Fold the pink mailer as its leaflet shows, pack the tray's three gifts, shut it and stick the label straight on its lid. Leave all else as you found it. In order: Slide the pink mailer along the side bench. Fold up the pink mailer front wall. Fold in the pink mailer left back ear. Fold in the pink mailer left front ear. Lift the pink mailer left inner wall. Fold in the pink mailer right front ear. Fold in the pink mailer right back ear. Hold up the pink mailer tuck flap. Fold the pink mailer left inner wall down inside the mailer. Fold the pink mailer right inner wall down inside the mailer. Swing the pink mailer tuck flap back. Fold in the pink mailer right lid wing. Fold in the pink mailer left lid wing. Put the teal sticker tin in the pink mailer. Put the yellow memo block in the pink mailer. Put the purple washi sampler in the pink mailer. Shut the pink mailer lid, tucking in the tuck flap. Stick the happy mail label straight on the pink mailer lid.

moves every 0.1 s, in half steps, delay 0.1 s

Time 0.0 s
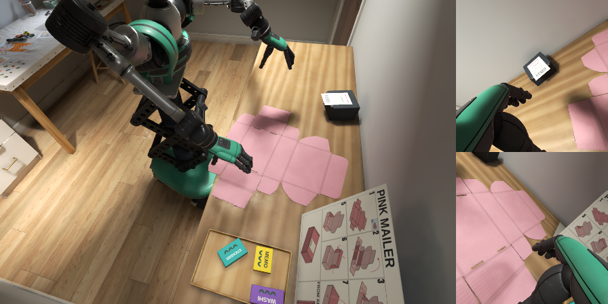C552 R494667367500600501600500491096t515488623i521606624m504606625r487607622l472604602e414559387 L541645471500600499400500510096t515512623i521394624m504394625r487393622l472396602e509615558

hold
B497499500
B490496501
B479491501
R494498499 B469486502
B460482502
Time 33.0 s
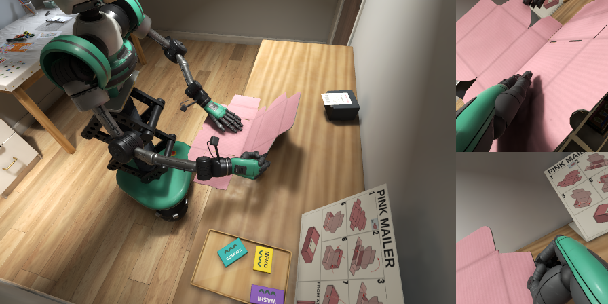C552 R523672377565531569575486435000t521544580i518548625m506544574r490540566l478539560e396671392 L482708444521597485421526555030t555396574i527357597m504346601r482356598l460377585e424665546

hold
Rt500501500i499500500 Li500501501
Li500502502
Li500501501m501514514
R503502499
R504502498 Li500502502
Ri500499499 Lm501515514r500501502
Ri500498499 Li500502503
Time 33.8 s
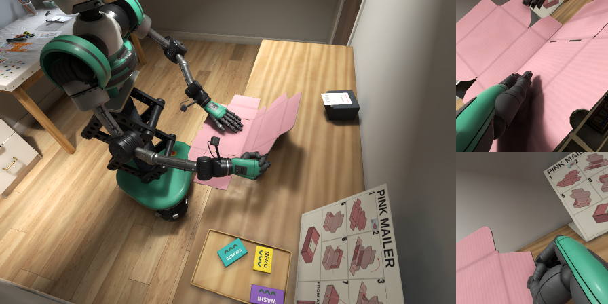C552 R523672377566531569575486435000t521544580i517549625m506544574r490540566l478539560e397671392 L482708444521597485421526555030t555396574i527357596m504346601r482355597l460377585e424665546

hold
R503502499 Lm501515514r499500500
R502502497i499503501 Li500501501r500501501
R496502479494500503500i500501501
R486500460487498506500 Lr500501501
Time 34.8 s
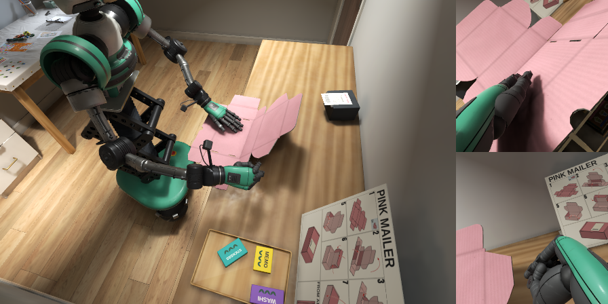C552 R514670365557551565581480445000t521545580i517548625m506544574r490540566l478539560e393667382 L482708444521597485421526555030t555396574i527357597m505346601r482354597l460377585e424665546

R453468510468478512500 Lr500499498
R454478515469476510500 L500516504r500500499
R455486522470476508500 L500510504r500501501
R457490531470474508500 L500492504
R458494533470474508500 L497472505m500516515
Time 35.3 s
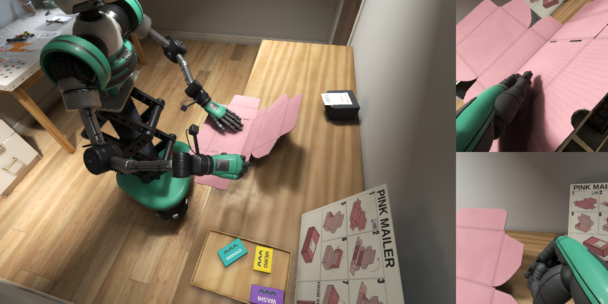C552 R502664369539572557591475468000t521545580i517548625m506544574r490540566l478539560e385662373 L482707444521597486421525555029t555396574i527357597m505347602r482355596l460377585e424665546

R459494536469474505500 L486456513506502510500i500499500
R458496541469474505500 L469450522i500499499m499510508
R466498552470474504500 L443456539507506508500m499504502
R472504565470474504500 L421466554507510508500m499489490e487484562
R480508579469474501500 L409476563507512508500m500487488e481482574
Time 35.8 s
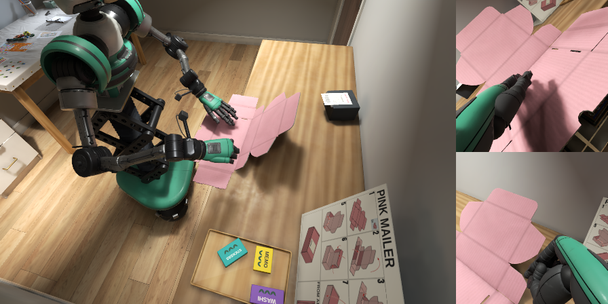C552 R492664379525587542597475495000t521545580i517548625m506544574r490540566l478539560e379659368 L474697450515598489421519558022t555396574i527357597m505362616r482355597l460377585e425663550

R482510587469474501500 L408478565507512508500m500490491
R486512589470474499500 L405480565507512511500m500494494
R487512587470474499500 L404480563508514509500
R493518588470472499500 L401488556507512508500m500497497
R501522591472472500500 L402500545507510508500
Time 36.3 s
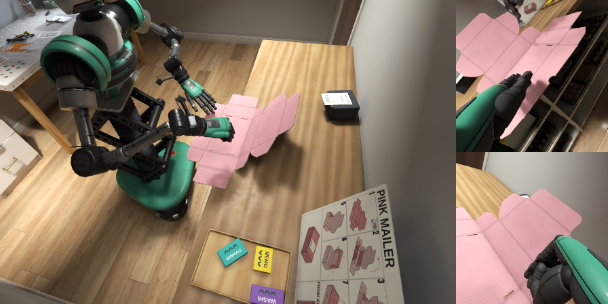C552 R488667400517596522595478523000t521545580i517548625m506544574r490540566l478539560e380657366 L451692466508599493427511567029t555396574i527357597m504348603r482355597l460377585e418658568

R517530591477470500500 L418526527505508507500
R526542584481470501500 L439552506
R530564564487476499500 L463576492502502504500e477520496
R527582541493484500500 L483582486e483522486
R519590523498490499500 L495574485502498501500e487518486
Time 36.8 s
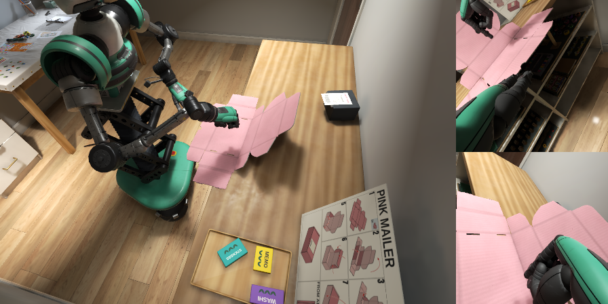C552 R493678419513599508586484548000t521545580i517548625m506544574r490540566l478539560e391659371 L435703470504600496430506571030t555396574i527357597m504347602r482355597l460377585e409659575

R513584510 L497554489e489516487
R504568505501498498500 L499528495
R502550501
R502532501 L500500500498500499500
R500526500
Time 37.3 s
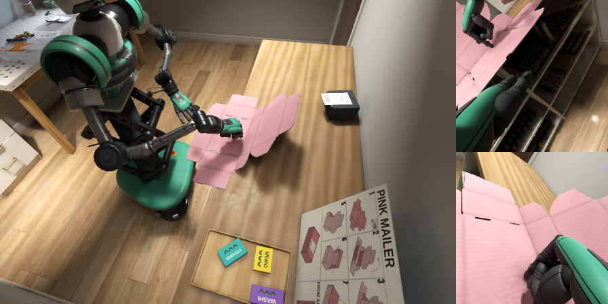C552 R496695421514599509584483551000t521545580i518546624m506544574r490540566l478539560e391663376 L434712468504600496429505570030t555396574i527357597m504347602r482355597l460377585e407663572

L500500500
R497526498
Ri499504501
hold
hold
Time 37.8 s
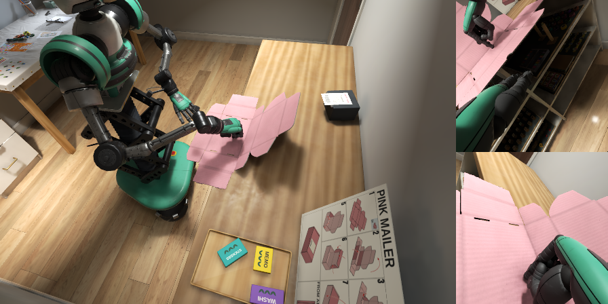C552 R496695421515598509584482551000t521545580i518545624m506544574r490540566l478539560e391663376 L434712468504600496429506570030t555396574i527357597m504347602r482355597l460377585e407662573

Ri499505502
Ri499506502
L503498499
Ri499506502
Ri499505502
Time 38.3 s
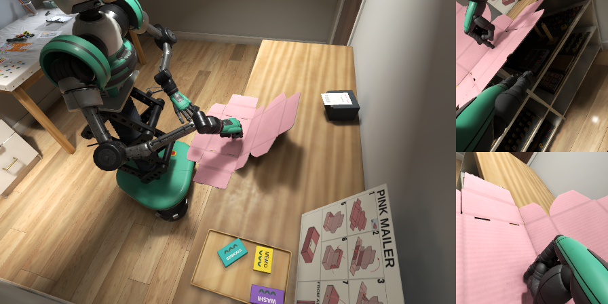C552 R496695421515598509584482551000t521544580i518546624m506544574r490540566l478539560e391663376 L434712468504600496429506570030t555396574i527357597m504347602r482355597l460377585e407662573

hold
Ri499506502
hold
L505500496500498500500
R497528498i499507502 L511502488498496499500
Ri499508502 L523500481498494496500
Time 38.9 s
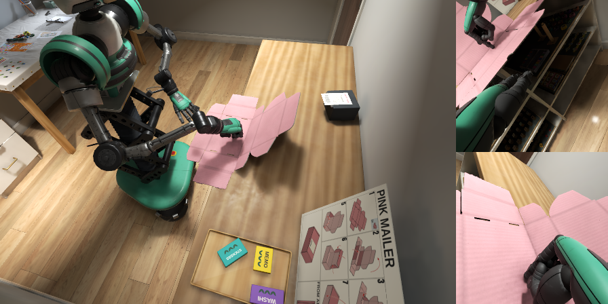C552 R496695421515598509584482551000t521545580i518546624m506544574r490540566l478539560e391663376 L434712468504600496429506570030t555396574i527357597m504347602r482355597l460377585e407663572

R499530497 L538500474498494496500
L544490475
L539476481
L526462487498498499500
L518452492497498498500
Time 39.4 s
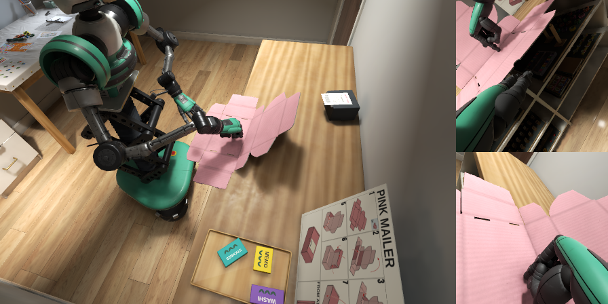C552 R496695421515598510584482551000t521544580i518545624m506544574r490540566l478539560e391663376 L441710463506600495426508567030t555396574i527357597m504347602r483356598l460377585e410665567

Ri498509503 L521444491496500495500r499497497e520488498
L527444490496500495500e524486498
Ri498510503 L534448489494500494500r499496496l500499499
R497530498497500505500 L540456486496500495500
Ri498511503 L548464484497500494500
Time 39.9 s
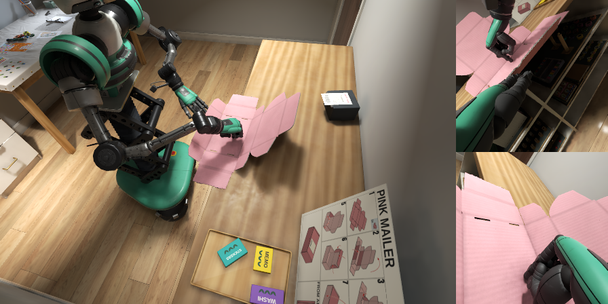C552 R496695421515598510584482551000t521544580i518546624m506544574r490540566l478539560e391663376 L446698461508599491426512566029t555396574i527357597m505347603r483357600l460377586e415662566

Ri498511503 L554472482r499496495
L558480483499500497500m500497496l500501501
R498530499 L561486482503500502500m500496495r499495493
L558492483506500506500m499496495l500500499
L550500485505500507500m499495495r498495493l500500499
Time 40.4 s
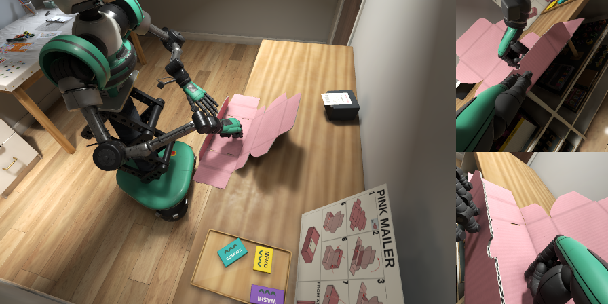C552 R496695421515598509584482551000t521545580i517549625m506544574r490540566l478539560e391663376 L458691457510599491426513566028t555396574i527357597m505349604r483357600l460377585e422660561

L532504493m498495495r499497496
Ri498508502 L507504500500498500500r500501501
L484502507498498496500m497495494r501502504l500500501
L464508511494498494500m497496495e478506527
Ri499507502 L452512516494500494500m497498497r501502502
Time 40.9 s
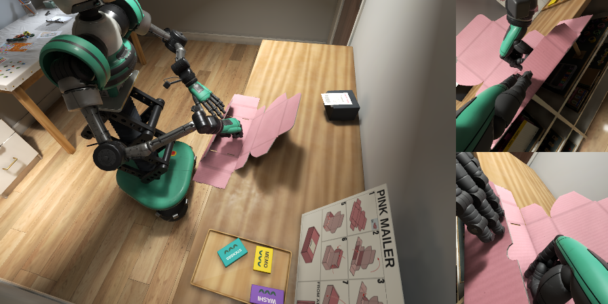C552 R496695421515598509584482551000t521545580i517548625m506544574r490540566l478539560e391663376 L462690455508599493426511567030t555396574i527357597m506346601r482353595l460377584e424660558

L449516517r500501500
Ri499506502 L454510520498500499500r500499498
L463496525r500498497
Ri499507502 L490474526498498499500m499501501
L530458524498498496500m499501502
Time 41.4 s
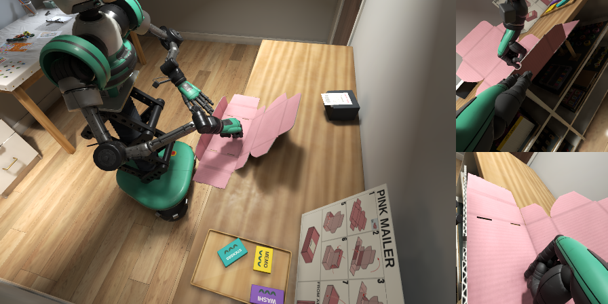C552 R496695421515598509584482551000t521545580i517548625m506544574r490540566l478539560e391663376 L450692460512599489427517566031t555396574i527357597m503344599r483357600l460377585e417661566

Ri499506502 L571450520496496495500m500502502
L595450515494496494500m502502502r500497497
L594456513494496494500e529468505
L577466510
L550480506497498498500r499498497
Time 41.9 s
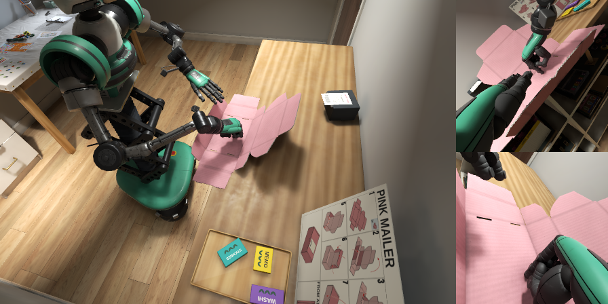C552 R496695421515598509584482551000t521545580i517548624m506544574r490540566l478539560e391663376 L467679465517597485426523563030t555396574i527357597m504347602r483355598l460377585e422653570

Ri499506501 L525492501498498499500r500499498
Lr500500499
Ri499505501 Lr500501501
Ri499506502
Ri499504502
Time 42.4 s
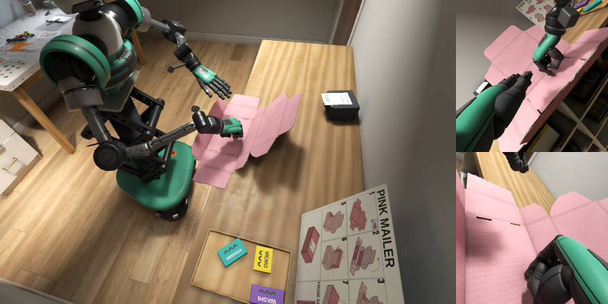C552 R496695421515598509584482551000t521545580i517549624m506544574r490540566l478539560e391663376 L471677466518597484425524562030t555396574i527357597m504347601r482355597l460377585e423653570

Ri499502501
Ri500501501 L504504498
Ri500499500
Ri500499500
L503502499
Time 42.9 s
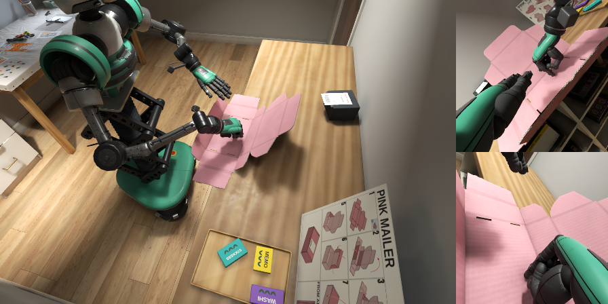C552 R496695421515598509584482551000t521545580i517547624m506544574r490540566l478539560e391663376 L471677466518597484425524562030t555396574i527357597m504347601r482355597l460377585e423653570

Ri500501500
hold
Ri500502500
Ri500501500 Lt502504504i497507508m500508508r500502502
Lt501515510i491536526m499546524r501521516l500508507
Lt493529514i489569531m500592509r504573519l505543519
Lt480540509i494582519m502597470r507599485l514576500
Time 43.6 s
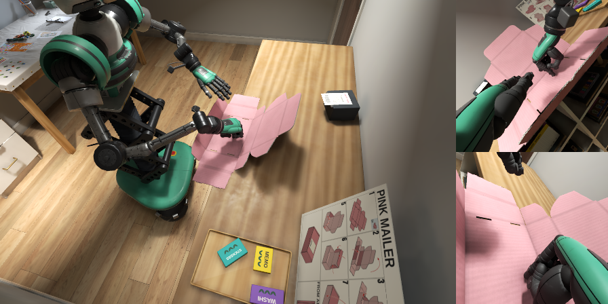C552 R496695421515598509584482551000t521544580i518546624m506544574r490540566l478539560e391663376 L471678466518597484425524562015t556405582i521376614m504373620r483367608l460382590e423653570

Lt468546496m502563450r506578455l516572472
Lt474534494i501529497r504535453l506543458
Lt485517496i500507498m501503486l505512473
Lt494505499i500502499m500501496r500501493l504501491
L507502500t498503498i500505499r500500495l502499495
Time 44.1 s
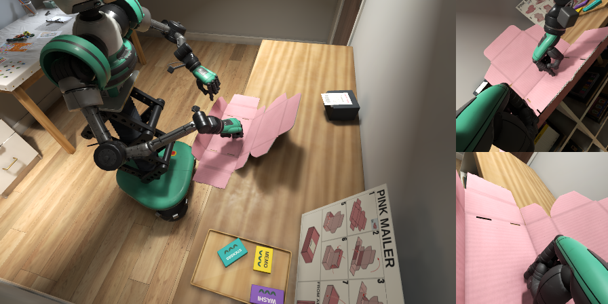C552 R496695421515598509584482551000t521544580i518546624m506544574r490540566l478539560e391663377 L471678466518597484425524562000t524453582i517447626m506456576r490460571l476462564e423653570

L526500499496498502500m500500499l501499496
R497530498 L552498502492494507500t499502498i500502500
Ri499502501 L586494503487490511500i500502500
L610494505483488513500
R497530498 L623492506479486513500
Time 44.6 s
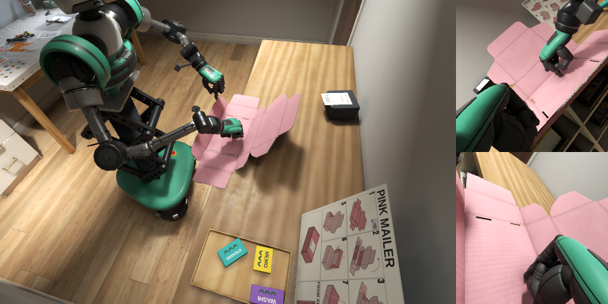C552 R496695421515598509584482551000t521544580i518546624m506544574r490540566l478539560e391663377 L480677466515597480422524558000t521456580i517451625m506456574r490460566l478461560e425652569

Ri499504501 L625494507479486513500e531486474
L625494507479486513500
L625494507479484513500
Ri499504501 L619510506480482511500
L612528502481478510500
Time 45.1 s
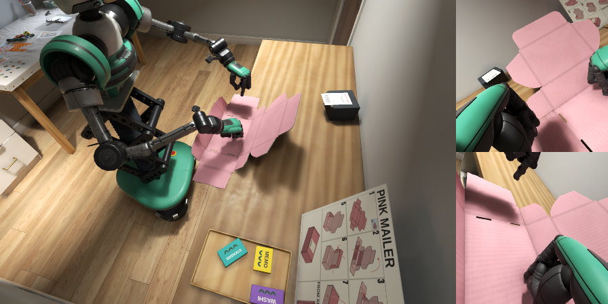C552 R496695421515598509584482551000t521544580i518546624m506544574r490540566l478539560e391663377 L509675467507593465413523544000t521456580i517452624m506456574r490460566l478461560e433649561

L601552496483474506500
L593564487485472503500
L574562467491478499500
L552548449496486500500
L518526444
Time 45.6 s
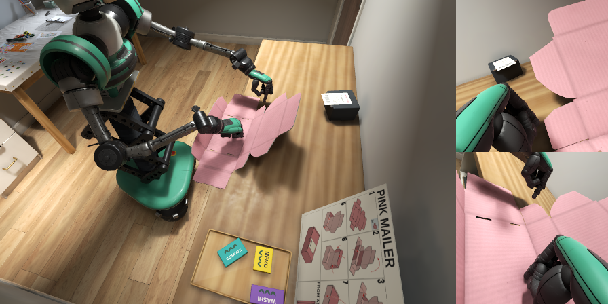C552 R496695421515598509584482551000t521544580i518545624m506544574r490540566l478539560e391663377 L534686463510588453405523523000t521456580i517452624m506456574r490460566l478461560e439650540

L488512456
Ri499507502 L463502484e485516522
Ri499505502 L449498512
L441492526i500499500
Ri499507502 L436494523503502499500i500499500
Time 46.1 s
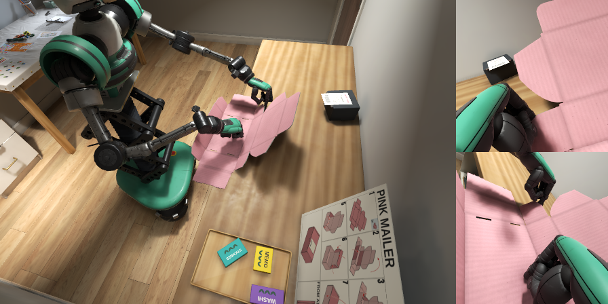C552 R496695421515598509584482551000t521544580i518546624m506544574r490540566l478539560e391663377 L530687458512588453405524521000t521456580i517451625m506456574r490460566l478461560e437652541

Ri498508502 L436492507507506492500i500502500
Ri499507502 L442492492512510486500
Ri499506502 L454488471516514479500
Ri499506502 L468488459521514475500i501504499
L474492448520516470500i500502499
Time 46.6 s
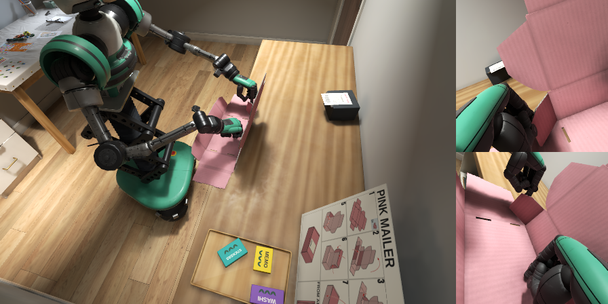C552 R496695421515598509584482551000t521545580i517547624m506544574r490540566l478539560e391663377 L515685460517589459409530528000t521456580i517450625m506456574r490460566l478461560e430658551

L479500444519518467500i501504499
Ri499507502 L484512440516522468500
L491520435512520470500
L503530435508516474500i500499500
L510536439505510480500
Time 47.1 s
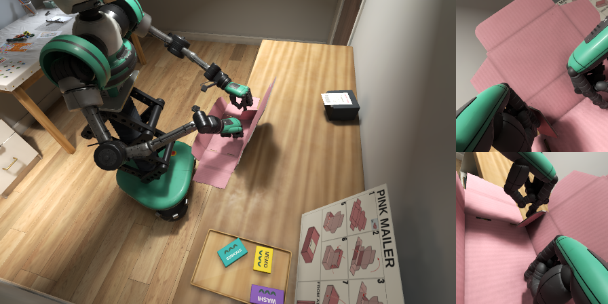C552 R496695421515598509584482551000t521545580i517547624m506544574r490540566l478539560e391663377 L510685445538587468427549548000t521456580i518455624m506456574r490460566l478461560e429661542

Ri498508503 L517532454501504487500
Ri499506502 L516524472i499497501
Ri498507502 L508504498501500503500i499497501e509492501
Ri499506502 L501486519503500506500i499497501e517480526
Ri499506502 L500470537504500514500i499497501e522470545
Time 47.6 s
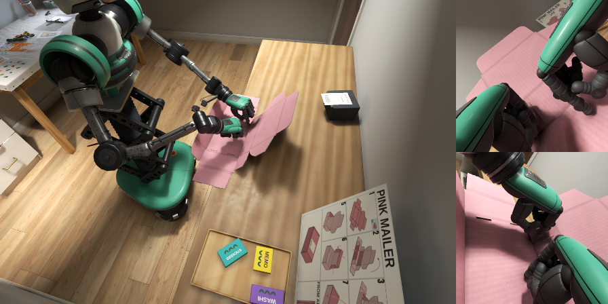C552 R496695421515598509584482551000t521545580i517547624m506544574r490540566l478539560e391663377 L512690437543584468432554551000t521456580i517453624m506456574r490460566l478461560e429662536

Ri499507502 L504466546505500519500i499497501
Ri499506502 L514468547503500523500
L520476541500502523500i499498501
L517488523500502516500
Ri499503501 Li500503499
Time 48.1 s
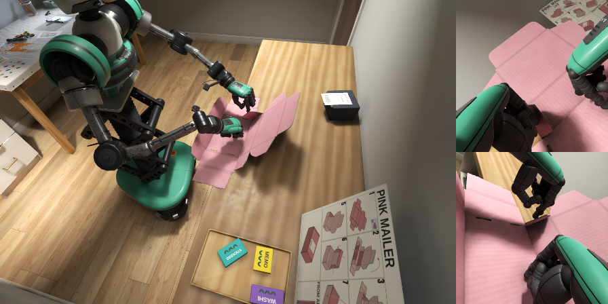C552 R496695421515598509584482551000t521545580i517547624m506544574r490540566l478539560e391663377 L512682447530590470426542552000t521456580i517449625m506456574r490460566l478461560e435654546

L503504499501500503500i500502500
hold
Ri499503501 Li500502500
Ri499502500 L509500505500500504500
L519496515500500512500
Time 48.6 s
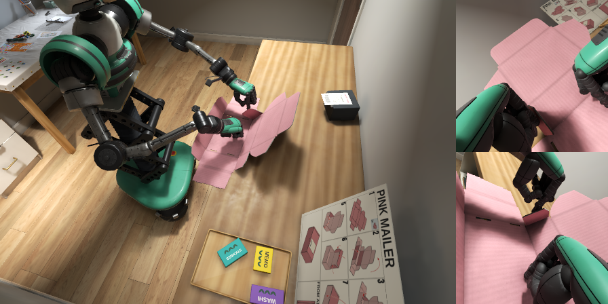C552 R496695421515598509584482551000t521545580i517546624m506544574r490540566l478539560e391663377 L513682449527591470424540552000t521456580i517452624m506456574r490460566l478461560e436652547

L521494533499500518500
L510492547495500520500
Ri500501501 L488490565491498520500i500501500
Ri499502501 L463490580489496524500
Ri500499500 L440498588489496524500i500499500e457492595
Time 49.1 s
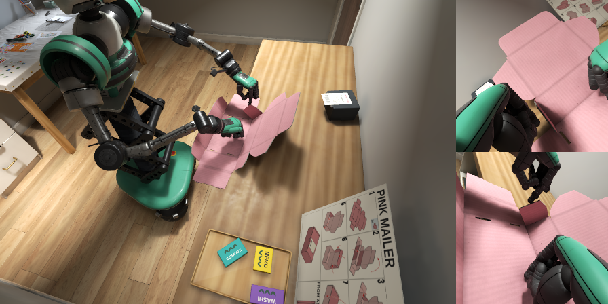C552 R497695421515598509584482551000t521545580i518546623m506544574r490540566l478539560e391663377 L514680458515593467420531551000t521456580i517452624m506456574r490460566l478461560e436648554

Ri500499500 L426510584490498522500i500499500e447490596
L418522575489500519500e438490591
Ri501496499 L412532565490502517500i500498501
Ri500499499 L412540549490502513500i500498501
Ri500500499 L415548523487500506500
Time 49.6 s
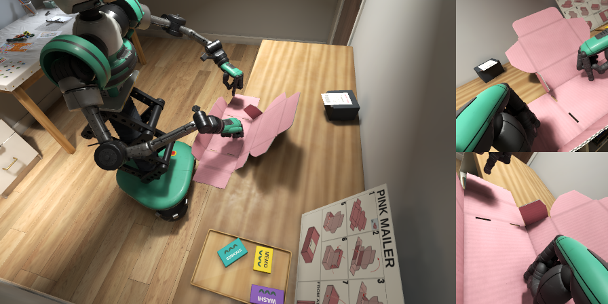C552 R496695421515598509584482551000t521544580i518545624m506544574r490540566l478539560e391663377 L493683479500591458414521547000t521456580i518454624m506456574r490460566l478461560e419646580

L433544496487498502500
Ri500498499 L462528469
L499504458
L533488459502500501500
Ri501496499 L554480466506500497500i499499500
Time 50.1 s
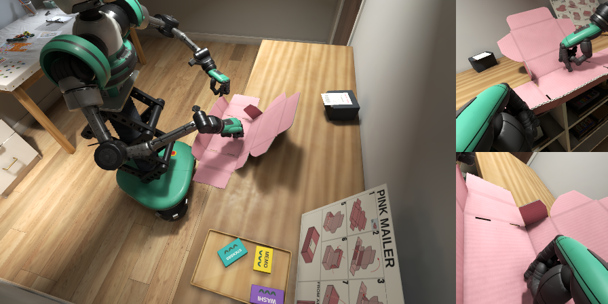C552 R497695421515598509584482551000t521545580i518546623m506544574r490540566l478539560e391663377 L482689476499588452414523545000t521456580i518453624m506456574r490460566l478461560e414650581

Ri501495498 L562484464513502494500
Ri501494498 L557490457523502492500
Ri501493497 L546492444530502492500
Ri501493497 L527492433534502492500i499497501
Ri501496498 L505494427534502492500i499497501e555494421
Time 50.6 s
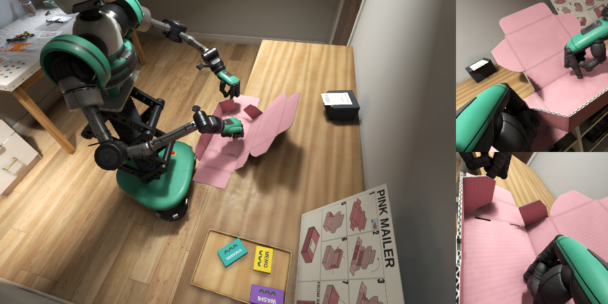C552 R497695421515598509584482551000t521545580i518544623m506544574r490540566l478539560e391663377 L494686467502593464415521549000t521456580i517453624m506456574r490460566l478461560e426652567

L484498427533502494500i499497501
L471508430533502496500
L460518438527502497500i499498501
L453526450520500498500
L453526466510500499500i500502499
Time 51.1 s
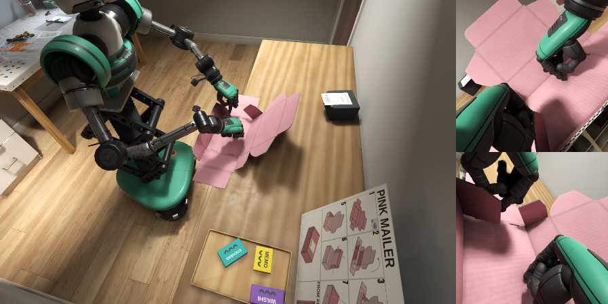C552 R497695421515598509584482551000t521545580i518545623m506544574r490540566l478539560e391663377 L490687451506599491417511555000t521456580i517449625m506456574r490460566l478461560e436651548

L464520479
Ri501495497 L485510494
L513492505496500500500
Ri501494497 L531478518490500501500
Ri500496498 L539470532485500503500
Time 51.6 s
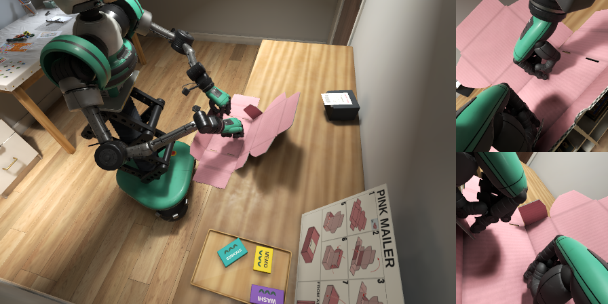C552 R497695421515598509584482551000t521545580i518545623m506544574r490540566l478539560e392663377 L485689448507599493417510555000t521456580i517454624m506456574r490460566l478461560e435653546

Ri501492497 L534470540482500503500
Ri501494498 L528474544480498502500
Ri501493497 L519482543480498502500i500498501e483490555
Ri502491496 L510488543479498504500
L506490538482498503500
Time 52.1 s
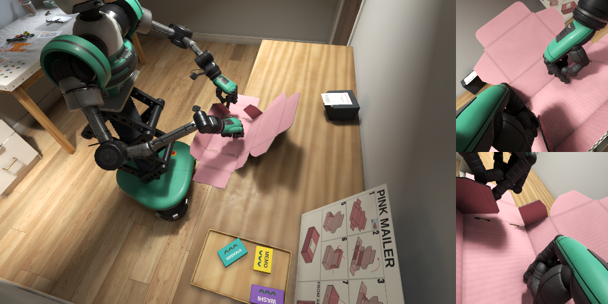C552 R497695422515598509584482551000t521545580i518544623m506544574r490540566l478539560e391663377 L491683456506598479417516553000t521456580i518454624m506456574r490460566l478461560e433651556

L502494529486500504500
Ri502491495 L500498516492500502500
L500500507
hold
hold
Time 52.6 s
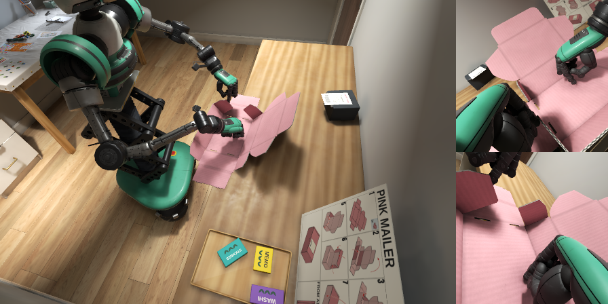C552 R497695422515598509584482551000t521545580i518544623m506544574r490540566l478539560e392663377 L491681463504595469416520550000t521456580i518452625m506456574r490460566l478461560e429651565

Ri502491496
L501502498
R493530496 L492504514503502499500
R498530496 L483510534504504498500
R499530497 L469516563507508495500
R499530497 L461520584511510493500
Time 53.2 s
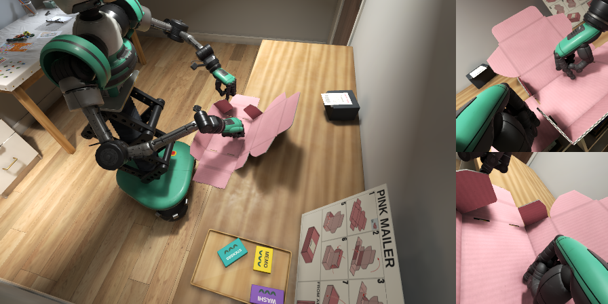C552 R498695422515598509584482551000t521545580i518541622m506544574r490540566l478539560e392663377 L489682467505595470417520552000t521456580i518452625m506456574r490460566l478461560e427650568

L466516596519514490500
R495528497i501496498 L480508595523516488500
L494502579522516490500
Ri501497498 L500502560518514492500
Ri500498499 L502502533512508495500
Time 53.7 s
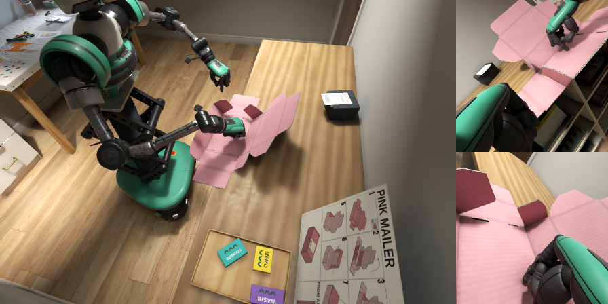C552 R498695422515598509584483551000t521544580i519539621m506544574r490540566l478539560e393663378 L483684490511598485426519564000t521456580i518452625m506456574r490460566l478461560e417642585

Ri500496498 L502500513
Ri499498499
Ri499500500
hold
Ri499501500
hold
Ri499502501 Lt499500508i498489503m500499504r500500501
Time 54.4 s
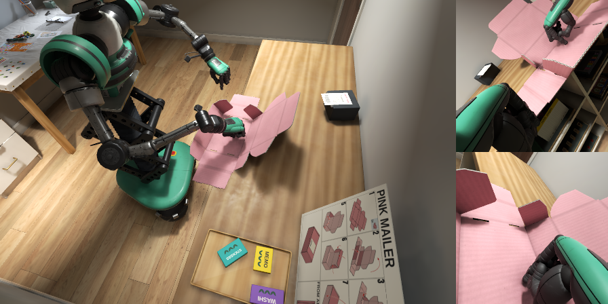C552 R498695422514599509584483551000t521544580i519538620m506544574r490540566l478539560e393663378 L483685493513598488428517567000t521456580i518452625m506456574r490460566l478461560e415639587

Ri499502501 Lt496511530i498462503m499492519r500501511l500501504
Lt495538541i500437494m498459539r498479540l499496527
Lt496568526i503432481m498427533r496435546l495463545
Ri499503501 Lt497567502i506453480m498427515r496415527l488426529
Lt499547486i505476484m501453497r500433503l492419498
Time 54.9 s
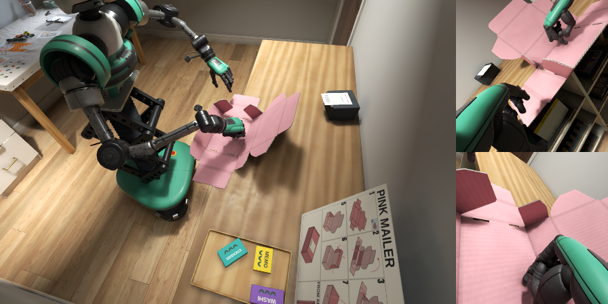C552 R498695422514599509584483551000t521545580i519538620m506544574r490540566l478539560e393663378 L483685493513598488428517567093t516503622i517385618m503405617r487424614l472447599e415639587

Lt498520488m501482495l500449483
Lt500507494i501497497m501491496r501487493l502482487
Ri499502501 L500504500t500502497m500494497l501494493
Ri499501501 L493520505498498496500
R498526496 L483542513493496492500
